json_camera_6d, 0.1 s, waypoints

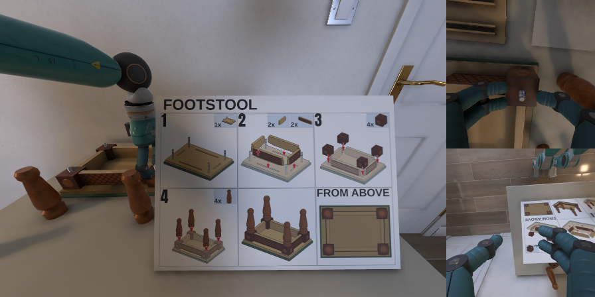R 303 -113 115, 1 88 47, -100 0 0, 51, tips 0 -35 145, 12 33 146, -12 33 146. L -183 58 407, 0 89 46, 4 46 -88, 36, tips 0 29 131, 12 -25 131, -12 -25 131. Base. Head 0 28. Camera 1067, 0 -88 -47
{"right": {"position": [0.303, -0.113, 0.115], "rotation": [-0.002, 0.471, -0.882, -1.000, 0.004, 0.004], "gripper": 0.051, "thumb": [0.000, -0.035, 0.145], "index": [0.012, 0.033, 0.146], "middle": [-0.012, 0.033, 0.146]}, "left": {"position": [-0.183, 0.058, 0.407], "rotation": [0.999, -0.017, 0.039, 0.043, 0.465, -0.884], "gripper": 0.036, "thumb": [0.000, 0.029, 0.131], "index": [0.012, -0.025, 0.131], "middle": [-0.012, -0.025, 0.131]}, "base": [0.000, 0.000, 0.000], "head": [0.001, 0.489]}

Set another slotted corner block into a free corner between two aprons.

{"right": {"position": [0.303, -0.113, 0.116], "rotation": [-0.001, 0.470, -0.883, -1.000, 0.000, 0.001], "gripper": 0.051, "thumb": [0.000, -0.036, 0.145], "index": [0.012, 0.034, 0.146], "middle": [-0.012, 0.034, 0.146]}, "left": {"position": [-0.183, 0.061, 0.407], "rotation": [0.999, -0.024, 0.035, 0.042, 0.472, -0.881], "gripper": 0.022, "thumb": [0.000, 0.012, 0.121], "index": [0.012, -0.010, 0.125], "middle": [-0.012, -0.011, 0.125]}, "base": [0.000, 0.000, 0.001], "head": [0.001, 0.488]}
